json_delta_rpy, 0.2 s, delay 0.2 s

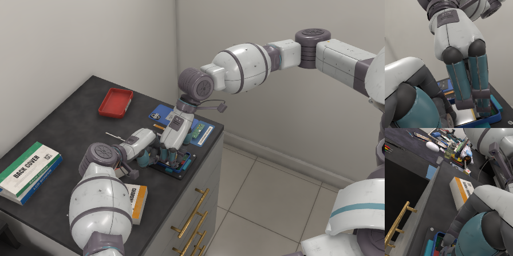R 622 -30 932, 0 6 -100, 15 99 6, 0, tips 21 43 154, 24 71 155, 9 54 93. L 682 -25 926, -25 -40 -88, -11 92 -39, 0, tips 29 -55 100, 25 -62 154, 9 -54 93. Base. Camera 218 628 1911, 32 -60 -73, -88 -47 0

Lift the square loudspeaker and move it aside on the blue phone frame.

{"right": {"thumb": {"thumb_x": 0.0, "thumb_y": 1.7, "thumb_z": 0.7}}}
